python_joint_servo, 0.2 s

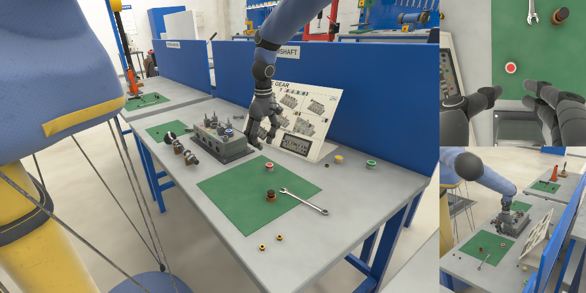R joints 96 52 -129 121 -58 -13 -6, 570 -320 119, -1 0 -100, -94 35 1, 33, tips 0 -28 176, 15 27 178, -15 27 178. Torso joints 890. Camera -130 -714 539, 66 58 -47, 62 -78 -10
arm.servo_j([1.668, 0.900, -2.246, 2.105, -1.014, -0.235, -0.101])
arm.gripper.move(0.033)
arm.move_thumb(0.000, -0.028, 0.176)
arm.move_index(0.015, 0.027, 0.178)
arm.move_middle(-0.015, 0.027, 0.178)
torso.move(0.890)

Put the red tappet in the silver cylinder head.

arm.servo_j([1.638, 0.931, -2.269, 2.079, -0.978, -0.268, -0.117])
torso.move(0.887)
